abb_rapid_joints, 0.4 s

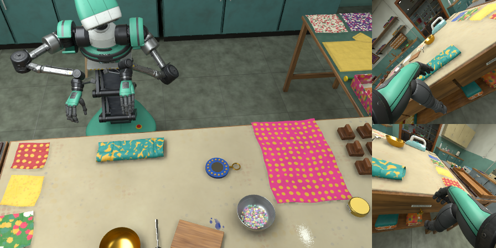R joints 103 49 -94 126 35 -86 112, 549 -119 907, 32 15 -94, 86 -46 22, 65, tips 15 9 124, 21 89 125, 4 88 125, -13 88 122, -28 95 107. L joints 58 34 -36 126 23 -98 47, 546 125 959, 25 0 -97, -97 0 -25, 96, tips 15 12 123, 21 -106 124, 5 -107 125, -13 -107 121, -28 -104 102. Torso joints 175. Base. Camera 1850 300 2270, -66 8 -75, 10 100 1
T_ROB_R: MoveAbsJ [102.7,49.4,-94.4,125.5,35.4,-86.1,111.6], vmax, fine, tool0;
T_ROB_R: g_MoveTo 64.7;
T_ROB_R: Set_thumb [15.3,8.7,124.3];
T_ROB_R: Set_index [20.9,89.3,125.2];
T_ROB_R: Set_middle [3.7,87.6,125.2];
T_ROB_R: Set_ring [-12.8,87.7,121.7];
T_ROB_R: Set_little [-28.1,94.6,107.2];
T_ROB_L: MoveAbsJ [57.9,34.5,-36.0,125.8,23.3,-98.2,46.8], vmax, fine, tool0;
T_ROB_L: g_MoveTo 96.0;
T_ROB_L: Set_thumb [14.9,12.1,122.8];
T_ROB_L: Set_index [21.2,-105.8,124.1];
T_ROB_L: Set_middle [4.5,-106.7,125.2];
T_ROB_L: Set_ring [-12.8,-107.4,121.1];
T_ROB_L: Set_little [-28.2,-104.4,102.2];
Set_torso [174.5];
Set_base [0.0,0.0,0.0];

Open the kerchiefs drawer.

T_ROB_R: MoveAbsJ [97.4,47.6,-95.5,125.8,30.1,-91.6,128.5], vmax, fine, tool0;
T_ROB_R: g_MoveTo 56.9;
T_ROB_R: Set_thumb [14.3,11.5,124.2];
T_ROB_R: Set_index [20.9,83.0,125.3];
T_ROB_R: Set_middle [3.7,83.3,125.2];
T_ROB_R: Set_ring [-12.8,82.1,121.7];
T_ROB_R: Set_little [-27.0,86.0,108.9];
T_ROB_L: MoveAbsJ [57.7,34.5,-36.0,125.8,23.3,-97.9,46.8], vmax, fine, tool0;
T_ROB_L: Set_thumb [14.8,12.1,122.8];
T_ROB_L: Set_index [21.1,-105.9,124.6];
T_ROB_L: Set_middle [4.5,-106.8,126.0];
T_ROB_L: Set_ring [-12.2,-107.5,121.0];
T_ROB_L: Set_little [-28.2,-104.5,102.3];
Set_torso [175.5];
Set_base [0.1,0.1,0.0];
